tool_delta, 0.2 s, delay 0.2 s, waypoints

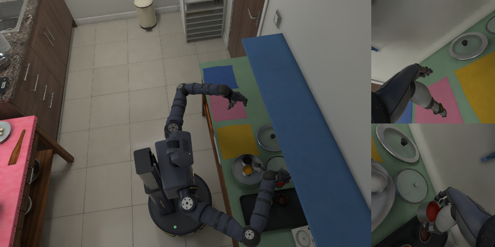R 464 1468 450, 16 96 -21, 78 0 62, 38, tips 15 10 125, 15 81 126, 6 45 63, -10 43 56, -22 41 51. L 264 1425 954, 0 100 0, -97 0 -23, 96, tips 15 12 123, 21 -106 124, 4 -106 125, -13 -107 122, -28 -104 102. Base. Camera 2378, -5 86 50, 100 6 0

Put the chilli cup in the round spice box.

R561476483500501500485t500514499i501486499m500499501r500499500l500500500 L500500500
